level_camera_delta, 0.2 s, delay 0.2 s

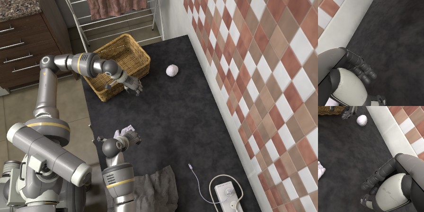R -157 1319 443, 0 100 0, 61 0 79, 5, tips 12 30 104, 19 49 107, 3 48 106, -11 50 103, -24 50 92. L -160 1395 726, 0 100 0, -96 0 28, 28, tips 13 -19 105, 18 -60 105, 3 -60 105, -10 -60 102, -23 -62 92. Camera 1529, -2 91 42, 100 2 0

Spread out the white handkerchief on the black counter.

R483561556500506500525t500486500i499513499m501512499r500511499l501513500 L500500500500500500501t500500500i500500500m500500500r500500500l500500500
